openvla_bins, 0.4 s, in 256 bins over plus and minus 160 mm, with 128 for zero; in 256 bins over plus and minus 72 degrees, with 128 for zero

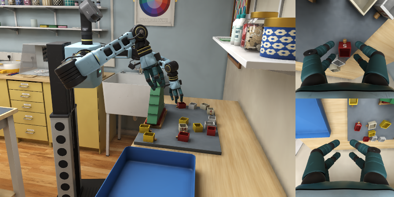R 44 -59 990, 38 91 17, 25 -28 93, 22, tips 18 -19 131, 19 20 131, -19 19 131, -19 -19 131. L 192 5 1559, 19 92 35, -27 -29 92, 48, tips 19 32 131, 19 -32 131, -19 -32 131, -19 32 131. Base. Camera 1417, 2 -95 -30

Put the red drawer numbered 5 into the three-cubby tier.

128 128 128 128 128 128 51 128 128 128 128 128 128 128 128 128 128 128 128 128 149 134 128 129 129 109 128 128 128 128 128 128 128 128 128 128 128 128 128 128 128
